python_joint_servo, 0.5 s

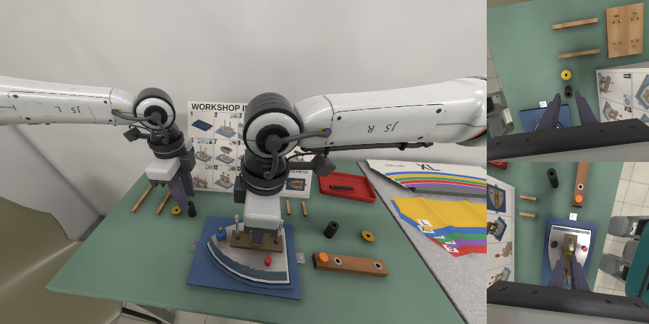R joints 108 14 -94 111 -74 84 5, 333 1 99, 1 0 -100, -100 -1 -1, 13. L joints 119 45 -117 111 -73 78 -30, 421 202 76, 0 0 -100, 100 1 0, 36. Torso joints 263. Base. Camera 152 10 444, 77 9 -63, 12 -99 0
right.servo_j([1.883, 0.251, -1.639, 1.936, -1.290, 1.472, 0.081])
right.gripper.move(0.013)
left.servo_j([2.073, 0.784, -2.040, 1.944, -1.277, 1.358, -0.515])
left.gripper.move(0.036)
torso.move(0.263)
base.move(0.000, 0.000, 0.000)

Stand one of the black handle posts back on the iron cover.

right.servo_j([1.893, 0.251, -1.626, 1.931, -1.271, 1.487, 0.078])
right.gripper.move(0.038)
left.servo_j([2.076, 0.784, -2.038, 1.942, -1.273, 1.362, -0.517])
torso.move(0.262)
